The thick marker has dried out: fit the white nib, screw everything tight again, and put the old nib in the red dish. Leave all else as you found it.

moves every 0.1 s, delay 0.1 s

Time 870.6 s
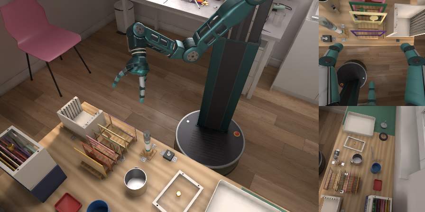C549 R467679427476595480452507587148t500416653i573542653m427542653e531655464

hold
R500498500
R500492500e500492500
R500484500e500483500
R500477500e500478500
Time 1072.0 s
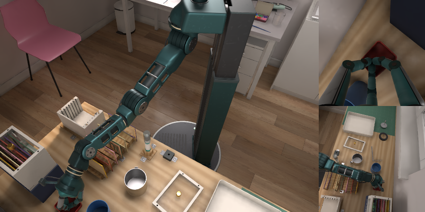C549 R408728318473590466532541585003t500490651i509505652m492504652e471675403

Rt501510495i490488492m507492495
Rt501510495i490488492m507492495
Rt501506497i494493496m504496497
Rt500501500i499499500m500499500
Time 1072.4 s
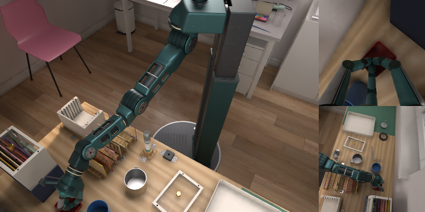C549 R408728318473590466532541585003t500490651i509505652m492504652e471675403

R500500500500499501500t500499500i501500500m499500500
R500500500500498501500t500498500i501501500m499501500
Rt500498499i502501499m498501499
R500500500501499500500t500498499i502501499m497501499
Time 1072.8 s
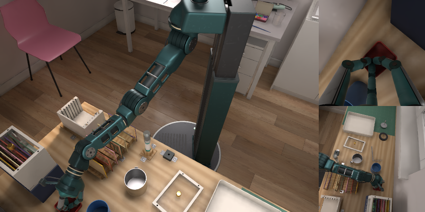C549 R409728318473590466531542586006t500488652i511506652m491505652e471675403

R500497500501499501500t500492500i507504500m491505500
R500492500t500486501i512507501m487508501
R500485501t500482501i516509501m483510501
R500474500499501499500t500481501i517510501m483510501
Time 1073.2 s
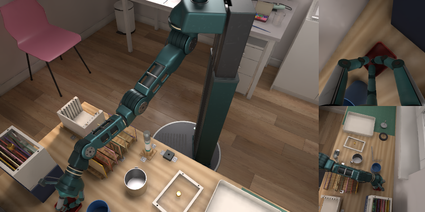C549 R408727318472590466529541586020t500481652i516509652m485509652e471675403

R502466502t500484500i514508500m485509500
R506460507
R509456512
R512453515500501500500
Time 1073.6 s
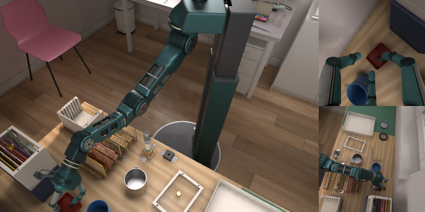C549 R410713319473590466530542586061t500461652i533519653m467519652e472678404

R512455516
R512458515500501499500
R510465513
R508474510
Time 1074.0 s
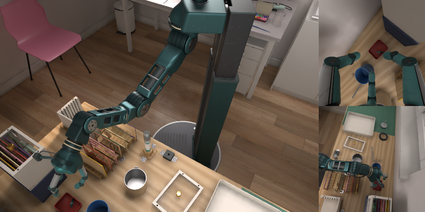C549 R415693325472590465532542585065t500459652i535520652m465520652e473681405

R505483507
R502492503
hold
hold
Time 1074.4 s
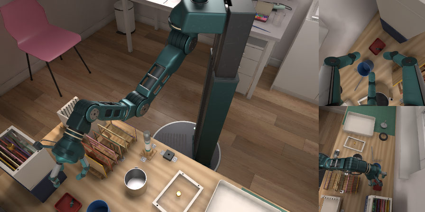C549 R417685329473590466532542585065t500459652i535520652m465520652e473679405

R500500500500501500500
hold
hold
hold
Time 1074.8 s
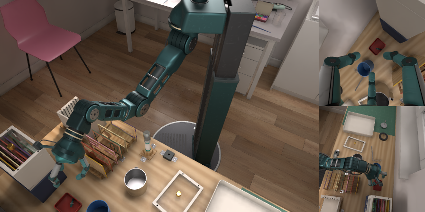C549 R417685329473590466533542585065t500459652i535520652m465520652e473679405

hold
hold
hold
hold
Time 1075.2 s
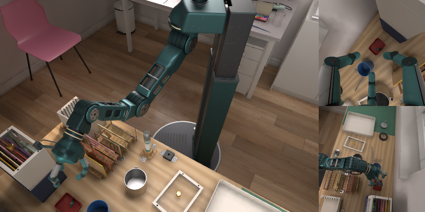C549 R417686329473590466533542585065t500459652i535520652m465520652e473679404

hold
hold
hold
hold
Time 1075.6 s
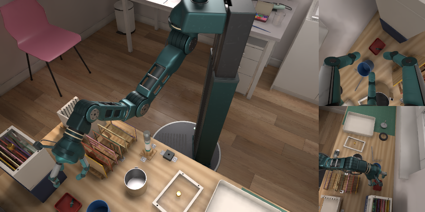C549 R417686329473590466533542585065t500459652i535520652m465520652e473679404

done
